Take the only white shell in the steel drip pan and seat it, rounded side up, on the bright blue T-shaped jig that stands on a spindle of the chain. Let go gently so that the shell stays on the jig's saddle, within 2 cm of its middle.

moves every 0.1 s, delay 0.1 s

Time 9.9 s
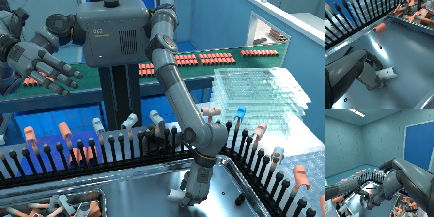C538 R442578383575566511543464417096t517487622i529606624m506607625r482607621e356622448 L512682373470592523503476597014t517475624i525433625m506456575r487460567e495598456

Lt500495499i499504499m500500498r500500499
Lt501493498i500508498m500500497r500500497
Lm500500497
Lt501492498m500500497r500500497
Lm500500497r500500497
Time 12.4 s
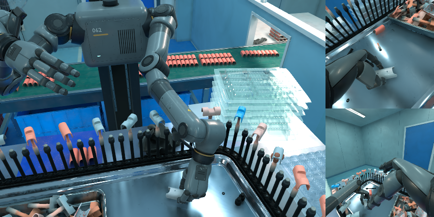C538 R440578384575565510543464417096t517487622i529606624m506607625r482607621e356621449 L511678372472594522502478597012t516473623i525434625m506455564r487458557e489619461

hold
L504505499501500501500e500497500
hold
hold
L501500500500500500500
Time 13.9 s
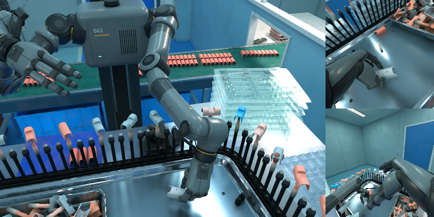C538 R441578383575566511543464417096t517487622i529606624m506607625r482607621e356621448 L512675371472593522502478597012t516473623i525434625m506455564r487458557e489617460

R501486501e500485501 L502485501e501485500
R500480501e500480501 L501480501t502493499r500499499e501479500
R500476501e500477500 L500476501e500477500
R500472500e501474498 L500472500e499476500
R500473500e501475498 L500473500e499477500
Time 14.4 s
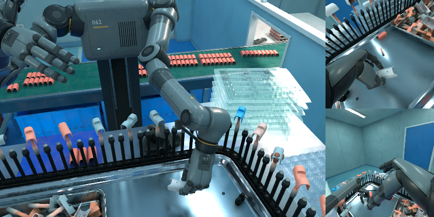C538 R442568383575566511543464417096t517487622i529606624m506607625r482607621e356613448 L512665371472593522502478597012t517474624i525434625m506455564r486457556e489608460

R500477500e500478500 L500477500e500478500
R500479500e499479501 L500479500e500478500
R500479501e499479500 L500479500e500478500
R500480501e500480500 L500480500e500479500
R500480500e500480500 L500480500e500480500
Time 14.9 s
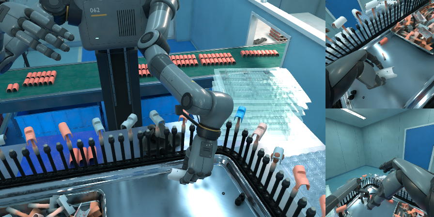C538 R442555383575566511543464417096t517487622i529606623m506607625r482607621e356600448 L512652371472593522502478597012t517474624i525434625m506455564r486457556e488596460

R500481500e500481500 L500481500e500481500
R500481500e500481500 L500480500e500481500
R500481500e500481500 L500480501e500481500
R500481500e500481501 L500481501e500480500
R500479501e500480500 L500480500e501479500
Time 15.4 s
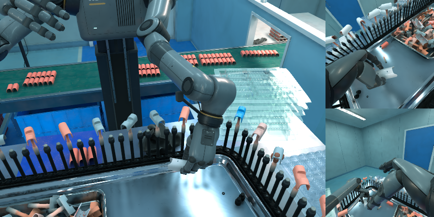C538 R442544383575566511543464417096t517487622i529606623m506607625r482607621e356587448 L512640371472593522502478597012t517474624i525434625m506455564r486457556e488583460

R500479501e500479500 L500480500e501479500
R500479500e500479500 L501479500e500479500
R500482500e499481501 L500482501e500481500
R500487500e499484502 L500486500e501483500
R500493500e499491502 L500493500e501489500
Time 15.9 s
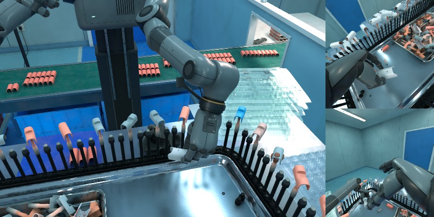C538 R442534383575566511543464417096t517487622i529606623m506607625r482607621e356579448 L512631371472593522502478597012t517474624i525434625m506455564r486457556e489575460

hold
hold
hold
hold
hold
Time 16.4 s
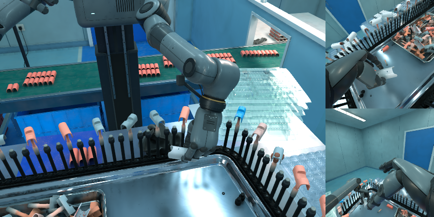C538 R442533383575566511543464417096t517487622i529606623m506607625r482607621e356576449 L512630371472593522502478597012t517474624i525434625m506455564r486457556e489572460

Le501504501
Le503510503
Le505514504
L501501501e507516504
L501501501e508517505
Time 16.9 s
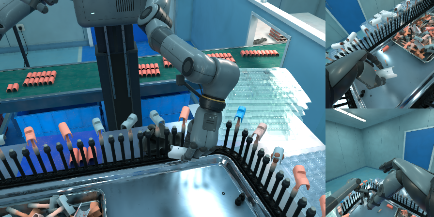C538 R441533383575566511543464417096t517487622i529606623m506607625r482607621e356576449 L512630371472593522502478597012t517474624i525434625m506455564r486457556e491577462

Le510517506
Le511515506
L501500501e512514506
Le513514506
Le515514506
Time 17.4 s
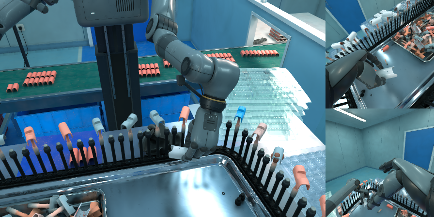C538 R441533383575566511543464417096t517487622i529606623m506607625r482607621e356576449 L512630371472594522503478598012t517474624i525434625m506455564r486457556e495584464

L501500500e516512506
L501500500500499500500e517511506
L501500501e519510505
L501500501e521508506
L501500500500500501500e522506506
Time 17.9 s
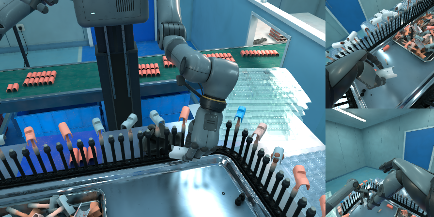C538 R441533383575566511543464417096t517487622i529606623m506607625r482607621e356576449 L512630371473594522502478597012t517474624i525434625m506455564r486457556e506591469

Le523504506
L502500500e524502506
Le524500506
Le524498506
L501499501e524496505
